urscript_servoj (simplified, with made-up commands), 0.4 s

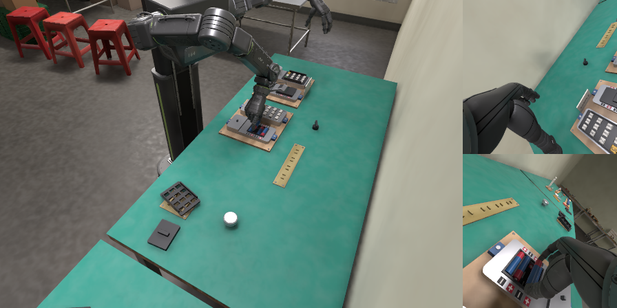R joints 108 -11 -132 95 100 -81 166, 433 -5 53, 0 0 -100, 32 -95 0, 30, tips 13 10 104, 13 66 105, 5 38 52, -9 36 47, -18 35 43. L joints -64 64 92 126 89 -81 10, 328 465 264, 0 0 -100, -100 0 0, 81, tips 13 10 103, 18 -89 104, 3 -90 105, -11 -90 102, -24 -88 86. Torso joints 693. Base. Camera 985 -664 763, -50 48 -72, 69 73 0
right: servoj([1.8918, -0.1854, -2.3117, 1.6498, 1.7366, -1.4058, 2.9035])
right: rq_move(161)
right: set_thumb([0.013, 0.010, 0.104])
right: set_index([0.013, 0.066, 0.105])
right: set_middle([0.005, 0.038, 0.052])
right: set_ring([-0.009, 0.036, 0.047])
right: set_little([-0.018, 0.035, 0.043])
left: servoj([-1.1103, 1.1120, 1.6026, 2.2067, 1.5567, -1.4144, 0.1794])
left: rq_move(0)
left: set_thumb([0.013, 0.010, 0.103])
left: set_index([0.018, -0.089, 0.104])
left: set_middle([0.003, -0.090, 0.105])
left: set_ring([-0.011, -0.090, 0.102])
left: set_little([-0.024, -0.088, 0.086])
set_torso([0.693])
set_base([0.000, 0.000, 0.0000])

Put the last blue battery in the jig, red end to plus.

right: servoj([1.8696, -0.1901, -2.3252, 1.6338, 1.7231, -1.3967, 2.9038])
right: rq_move(209)
right: set_thumb([0.014, 0.021, 0.103])
right: set_index([0.014, 0.055, 0.104])
right: set_middle([0.005, 0.038, 0.053])
right: set_ring([-0.009, 0.036, 0.046])
right: set_little([-0.018, 0.034, 0.044])
set_base([0.000, 0.000, 0.0002])
